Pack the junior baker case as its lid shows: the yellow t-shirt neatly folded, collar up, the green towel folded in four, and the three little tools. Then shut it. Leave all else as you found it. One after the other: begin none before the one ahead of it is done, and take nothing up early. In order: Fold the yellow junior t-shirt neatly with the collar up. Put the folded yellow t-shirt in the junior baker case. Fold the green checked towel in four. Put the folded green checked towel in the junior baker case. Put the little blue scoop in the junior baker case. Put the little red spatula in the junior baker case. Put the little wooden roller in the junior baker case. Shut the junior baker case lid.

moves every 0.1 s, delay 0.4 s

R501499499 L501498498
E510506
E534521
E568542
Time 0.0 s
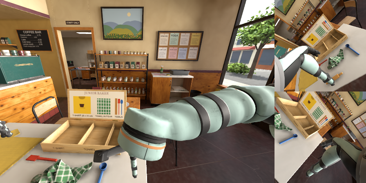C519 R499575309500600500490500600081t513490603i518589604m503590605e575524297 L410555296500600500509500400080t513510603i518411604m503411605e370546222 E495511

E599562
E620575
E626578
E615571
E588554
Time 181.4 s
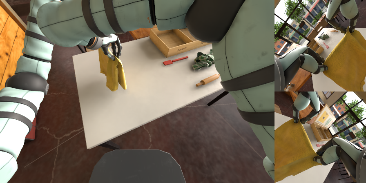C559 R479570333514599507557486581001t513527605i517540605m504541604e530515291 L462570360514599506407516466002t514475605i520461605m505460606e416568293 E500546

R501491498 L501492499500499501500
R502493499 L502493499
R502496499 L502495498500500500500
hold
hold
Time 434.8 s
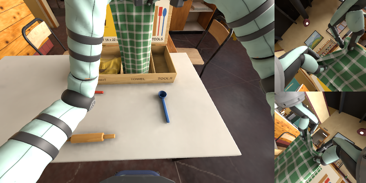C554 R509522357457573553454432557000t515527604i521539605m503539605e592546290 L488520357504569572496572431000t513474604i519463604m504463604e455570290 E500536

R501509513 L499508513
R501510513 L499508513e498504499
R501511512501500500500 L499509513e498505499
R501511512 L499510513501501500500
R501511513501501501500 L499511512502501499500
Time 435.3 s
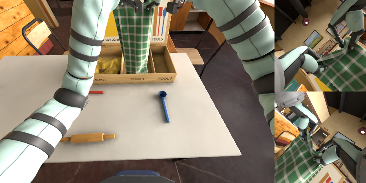C554 R509527364457573553454432557000t515527604i521540605m503539605e589549291 L488525364504570572496572431000t513474604i519463604m504463604e450570291 E500536

R501512513 L499511512502500499500
R501513512502500500500 L499511512502500500500
R501512512502500501500 L499511512502500500500
R501513512502500501500 L499512513502500500500
R501513512 L499512513502500500500
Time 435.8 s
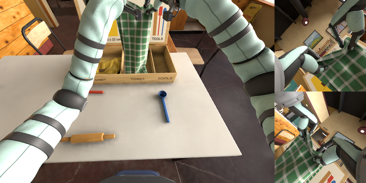C554 R509533372456572554455431557000t515527604i521539605m503539605e587552292 L488531372505568573496573432000t513474604i519463604m504463604e448572290 E500536

R501512512501500501500 L499512512502500500500
R501512511502500501500 L499511511
R501512511502501501500 L499511511501501500500
R501511511 L499510511502500500500
R501511511501500501500 L499510511502500500500
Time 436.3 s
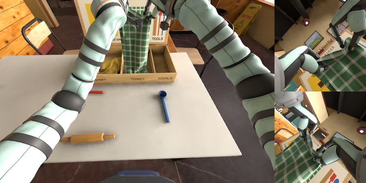C554 R509541379455570555456429554000t515527604i521540605m503539605e584556292 L488538380504566575496575434000t513474604i519463604m504463604e446574290 E500536

R501511510502501501500 L499510510
R501511509 L499510510501501500500
R501510508501501500500 L499509509
R501509507501501501500 L499508508502500500500
R501509507501501501500 L499508508
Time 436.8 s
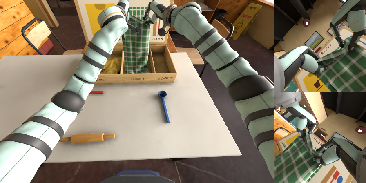C554 R510548386454568557458426553000t515527604i521540605m503539605e580559293 L488545387505564576496577436000t513474604i519463604m504463604e445574290 E500536

R501508507502501500500 L499507507
R501507506 L499506507501501500500
R500507505501501500500 L499506506
R500506504501501501500 L499505505501500500500
R501505503 L499505505
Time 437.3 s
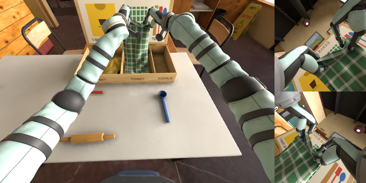C554 R510553392454566559460425552000t515527604i521540605m503539605e577561293 L488551392505563578495578437000t513474604i519463604m504463604e445574289 E500536

R500506503 L499504504
R500505502501501500500 L499504503501501500500
R501504501 L499504503
R500503501 L499503503
R500502501501500500500 L499502503
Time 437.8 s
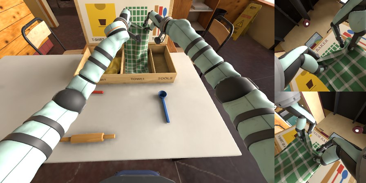C554 R510558396453564561461423551000t515527604i521539605m503539605e573562294 L489555396505562578495579438000t513474604i519463604m504463604e446574290 E500536

R501502500 L499502502501500500500
R501503500 L499502501
R500502500501501501500 L500502501
R500501499 L499501501
R500500498
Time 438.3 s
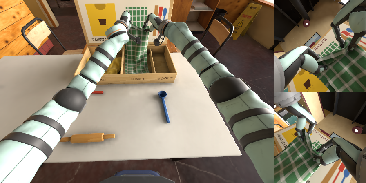C554 R510560399453563562462422550000t515527604i521539605m503539605e569563294 L489557399506561579495579439000t513474604i519463604m504463604e447573290 E500536

hold
hold
hold
R501499496500500499500 L500500499
R501501497 L500502499500501499500
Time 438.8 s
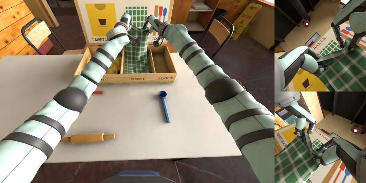C554 R510562400453562563463422550000t515527604i521539605m503539605e566564294 L489559400506561579495580440000t513474604i519463604m504463604e448573290 E500536

R501503497 L500503498
R500504497 L499504498
R500504497499501499500 L499505499499500501500
R500505496 L500506499
R501506496 L500506498499500500500
R501507496499500499500 L500508497
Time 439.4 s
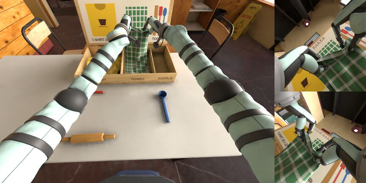C554 R510564400453562563463422550000t515527604i521539605m503539605e566565294 L489561400507561579495580440000t513474604i519463604m504463604e448573290 E500536

R500507495 L500508496499500500500
R500508493499500499500 L500508494498500500500
R501508490498500499500 L500509491498500500500e496505498
R501508488498500498500 L500510488498500500500
R501508486498500498500 L500509486498500500500
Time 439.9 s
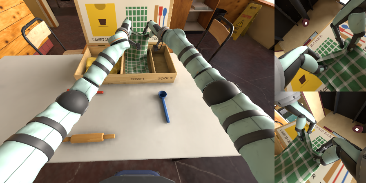C554 R510569400455564562462423552000t515527604i521539605m503539605e565566294 L489566400507562578495578438000t513474604i519463604m504463604e448575289 E500536

R501508485e514504496 L500509486497500501500
R501507485498500499500e514504496 L500509486
R501507484498500498500e511506496 L499508486498500500500
R500507485498499498500e509508496 L499508486498500500500
R500506485e508509495 L500507486498500500500
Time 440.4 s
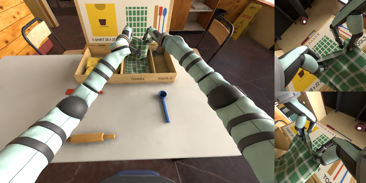C554 R511575396456567560460426554000t515527604i521539605m503539605e570570292 L490572395506565576495576435000t513474604i519463604m504463604e446581287 E500536

R500506485498500499500 L499507487498500500500
R500504486 L499505487498500500500
R500503487499500499500 L499504488
R500502488499500499500 L499504489499500501500
R501502490499500499500 L500502490499501501500
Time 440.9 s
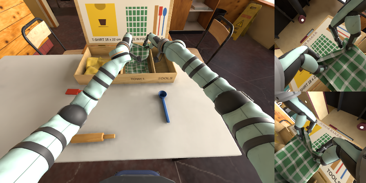C554 R511580390458570558458428556000t515527604i521539605m503539605e577573290 L490578388506568573495573432000t513474604i519463604m504463604e444588283 E500536

R501501491 L500502491499501500500
R500501492 L499502493499500500500
R499502493499500499500 L498503494
R499500494 L498500494499500500500
R500499494 L498502494
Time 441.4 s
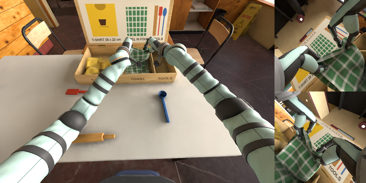C554 R512582385459572556457430558000t515527604i521539605m503539605e580579287 L490580383506570572494572431000t513474604i519463604m504463604e443593280 E500536

L498499497
hold
R500498498
hold
hold
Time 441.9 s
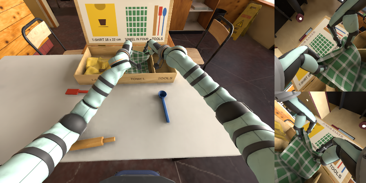C554 R512584382459572556457431558000t515527604i521539605m503539605e581582285 L490582380506571570494571429000t513474604i519463604m504463604e443595278 E500536

hold
hold
hold
hold
hold
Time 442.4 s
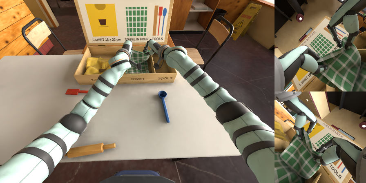C554 R512584382459572556457431558000t515527604i521539605m503539605e581582285 L490582380506571570494571429000t513474604i519463604m504463604e443595278 E500536

hold
hold
hold
R500499499 L499499499
R500500499e498491500 L499500499e499493499
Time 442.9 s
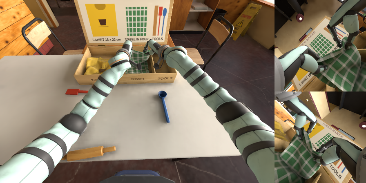C554 R512584382459572556457431558000t515527604i521539605m503539605e581582285 L490582380506571570494571429000t513474604i519463604m504463604e443595278 E500536

Re497484498 L499500499e499487496
Re495479496 Le500482493
Re494476496 Le502480492
Re493473497 L499499498e503478492
R500500498e494472498 Le503478493
R500499498e495473499 L499500499e503481495
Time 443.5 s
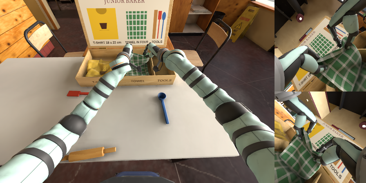C553 R511588384459572556457431558000t515527604i521539605m503539605e581583286 L490586382506571571494571430000t513474604i519463604m504463604e442596279 E500536

R501498498e496477501 L499499499e503485497
Re497484501 L499499499e502490499
hold
hold
hold
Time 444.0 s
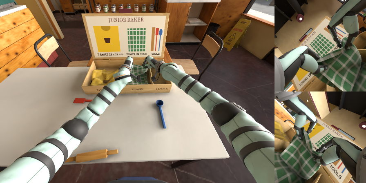C549 R511600391459572556457431558000t515527604i521539605m503539605e578582292 L490598389506571571494571430000t513474604i519463604m504463604e443598282 E500536

hold
hold
Le497496504
Le488488509
L499497499e481480514
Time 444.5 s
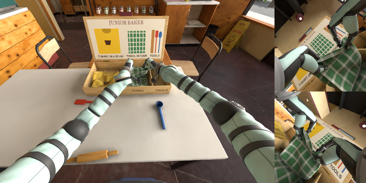C549 R511602392459572555457431558000t515527604i521539605m503539605e578580292 L490600390506571570494571429000t513474604i519463604m504463604e444598282 E500536

Le480475516
Le482472515
Le485470515
Le488468514
Le492467513
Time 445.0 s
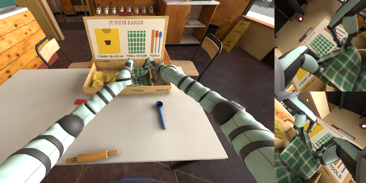C549 R511601392459572555457431558000t515527604i521539605m503539605e578580292 L491600390506571571494571430000t513474604i519463604m504463604e439593285 E500536

Le496466512
Le499477508
L498497499
hold
hold
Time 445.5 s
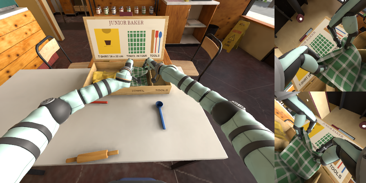C549 R512602392459572556457431558000t515527604i521539605m503539605e578580292 L491600390506570571494571430000t513474604i519463604m504463604e431578292 E500536

hold
R499499495 L498499497499500500500
R499500493499499499500 L498500495
R499501490 L498501493499499500500
R499501489499500499500 L498501491498499501500
R499502487499500499500 L499502489498500501500
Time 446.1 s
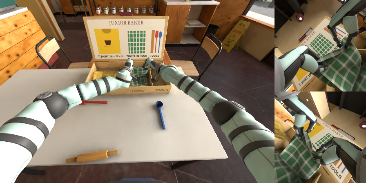C549 R511602392459572556457431558000t515527604i521539605m503539605e578580292 L490600390506571570494570429000t513474604i519463604m504463604e430572294 E500536

R499502485499500499500 L499504488498500500500
R498503485498500499500 L498504487497500500500
R498504486498500499500 L498503487e494500499
R499503488499500499500 L498503488498500500500
R500502490499500499500 L499502490498500501500
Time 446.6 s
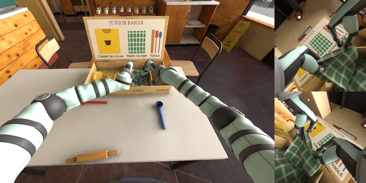C549 R511604388460574554455433559000t515527604i521539605m503539605e579584290 L490602386505573568494568427000t513474604i519463604m504463604e428574293 E500536

R500500492 L499501492498500501500
R500500494500500499500 L499501494
hold
hold
R500498498
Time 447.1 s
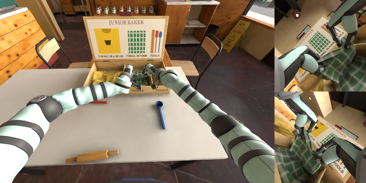C549 R511606382461576552455435561000t515527604i521539605m503539605e580591285 L490605380505576565494565424000t513474604i519463604m504463604e425575292 E500536

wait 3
R500499497 L499499497
R500500496 L499500496499501499500
R499500495499500500500 L499501496
R499501494 L498501495
R500502494 L499502494499500501500
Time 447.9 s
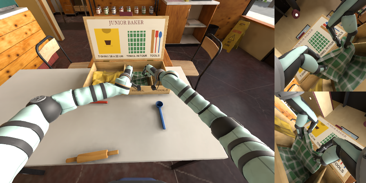C549 R511607381462577552454436561000t515527604i521539605m503539605e581593285 L490605379505576564494564424000t513474604i519463604m504463604e424575292 E500536

R500501494500500499500 L499502495
R499501494 L499502495
R499501494 L499502495
R500501495499500500500 L499502495499500500500
R500502495 L499501494
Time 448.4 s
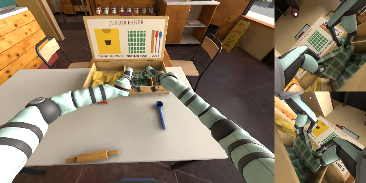C549 R511608379462577551454437562000t515527604i521539605m503539605e581594283 L490607377505578563494563423000t513474604i519463604m504463604e423576291 E500536

R499501494500500499500 L499501494
R499501494500500499500 L499502495499500500500
R500501495 L499502495
R500501495499500499500 L500502495
R500501495 L500502495
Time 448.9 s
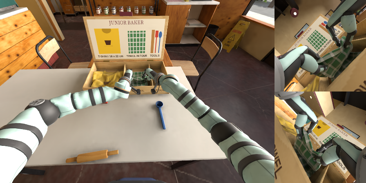C549 R511610377462578550454437563000t515527604i521539605m503539605e581597281 L490609374505578562494562422000t513474604i519463604m504463604e422578290 E500536

R500500496
hold
hold
hold
hold
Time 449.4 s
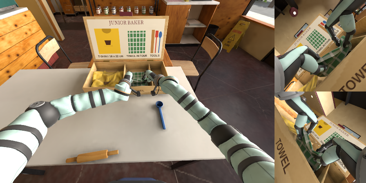C549 R511612375464579549453439563000t515527604i521539605m503539605e581598280 L490611372505579561494562421000t513474604i519463604m504463604e422579289 E500536

Rt499508498i496497499m500501499 Lt500491497i498500499m500497500
Rt498499499i497510501m500514501 Lt500501499i499488502m500487501
Rt498492500i498519501m500522502 Lt499508500i499478502m500479501
Rt499489501i500518501m500517500 Lt499510501i499479501m500482501
Rt500492501i499514500m500510499 Li499486500m500487500
Li500495499
Lt500501500
hold
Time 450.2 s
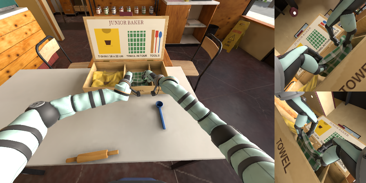C549 R511612375464579549453439563010t513526604i518547606m503550606e581599280 L490611372505579561494562421010t513475604i518453605m503452605e422579289 E500536

hold
hold
hold
hold
hold
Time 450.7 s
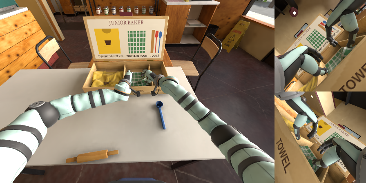C549 R511612375464579549453439563030t513518605i517561606m503560605e582599280 L490611372505579561494562421030t512482605i518439605m503439605e422579289 E500536

hold
L500499498499500500500
hold
R499498497500499501500 L499497497
R500498496 L499497496501500501500
R500497495501500501500 L500497495502500500500
R500496494 L500496494
R500496493502500501500 L499496493502500500500
R501496493 L499497493e498499500
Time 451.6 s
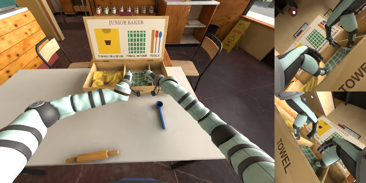C549 R511612374463579549453438563030t513518605i517561606m503560605e582598280 L490611372505579561494561421030t512482605i518439605m503439605e421579289 E500536

R500496494 L499497495501500500500
R500497496 L499497496501500500500
R500498497501500501500
L500498498
hold
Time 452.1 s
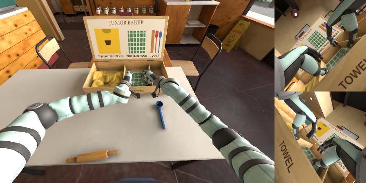C549 R511611372462577551454436562030t513518605i517561606m503560605e583601277 L489610369505577563493563423030t512482605i518439605m503439605e420580288 E500536

hold
R500496498498501499500 L499496499498500500500
R500493499497502497500 L499494499496500500500
R500492499496502497500 L499493500496500500500
R499492499495503497500 L499492501495500501500
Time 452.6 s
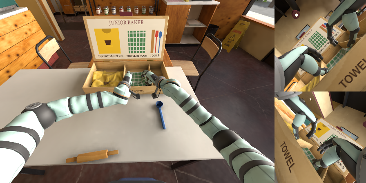C549 R511610371461576551454435561030t513518605i517561606m503560605e583602276 L489610368505577564493564423030t512482605i518439605m503439605e419580288 E500536

R500491500495503497500 L499491501494500501500
R500490500494504496500 L499491500493500501500
R501489499493504495500 L498489500491500501500
R501489499492505495500 L498488501490500501500
R501488500491506494500 L498489501490499501500
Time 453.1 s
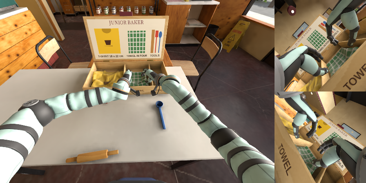C549 R511608371467582547454442568030t513518605i517561606m503560605e582601278 L489607369505582557493558419030t512482605i518439605m503439605e419577289 E500536

R502488501490506494500 L497490501489499501500e504482506
R502489501489506494500 L497489502487500501500
R502490501488506494500 L496490502486500501500
R503490501486507495500 L496491502486500501500
R504490501486507495500 L496490502486500501500
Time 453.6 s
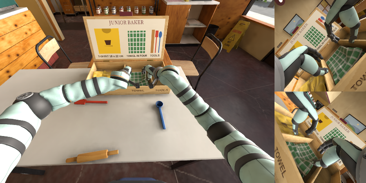C549 R512603371479591537456458579030t513518605i517561606m503560605e578597282 L488603369503591542493542410030t512482605i518439605m503439605e419571292 E500536

R504491501486507495500 L496490502485500501500
R505491501486507496500 L495491502485500502500
R506492501486507496500 L495492502486500502500
R506493501487507496500 L495493502487500501500
R505493501488507496500 L496494502487500501500
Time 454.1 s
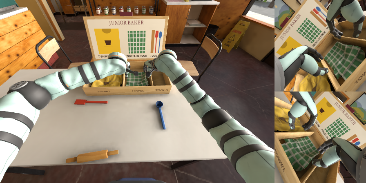C549 R515599372492599515464484592030t513518605i517561606m503560605e572587290 L486599370502599516492517402030t512482605i518439605m503439605e422561295 E500536

R506494501488506496500 L495495502488500501500
R506495500489505497500 L496496501490500501500
R505496500491505497500 L496496501491500501500
R505496500492504497500 L496496501492500501500
R505497499493504498500 L497497500493500501500
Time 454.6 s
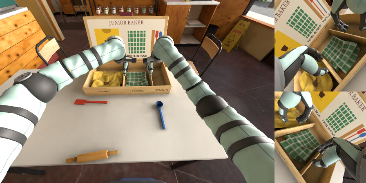C549 R518596372500599489476510596030t513518605i517561606m503560605e564576296 L483596371499599490492490401030t512482605i518439605m503439605e429555297 E500536

R504498499494503498500 L497498500494500501500
R503498499495503498500 L497498499494500501500
R503498499496503498500 L498498499495500501500
R503497498496502499500 L498498499496500501500
hold
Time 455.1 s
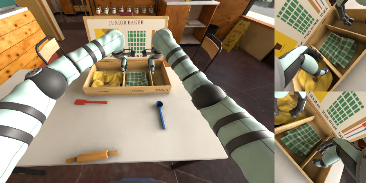C549 R521595372503596472485528595030t513518605i517561606m503560605e557566299 L481595372498596473492473404030t512482605i518439605m503439605e438552298 E500536

hold
hold
hold
hold
hold
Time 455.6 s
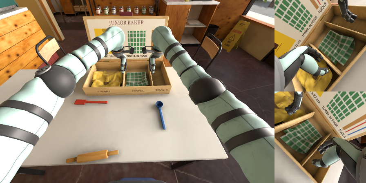C549 R522595373504594466489535593030t513518605i517561606m503560605e553560299 L480595372497594466492466406030t512482605i518439605m503439605e445550299 E500536

R501498496 L499498496
R501498495
hold
R501499497
hold
Rt505495500i500496500m500495500
Rt504486500i502497500m500496500
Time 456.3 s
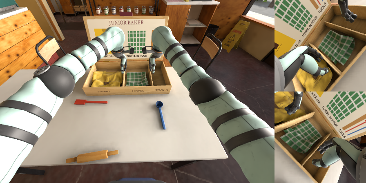C549 R522595372504594466489534593030t513518605i517561606m503560605e554561299 L480595372497594466492466406030t512482605i518439605m503439605e444551299 E500536

Rt504488501i502497501m500496501
Rt504491501i501497501m500496500
Rt504493500i500497500m500495499
Rt504493500i499495500m500494499
Rt504493499i499494499m500495499
Rt504493499i499495499m500495499
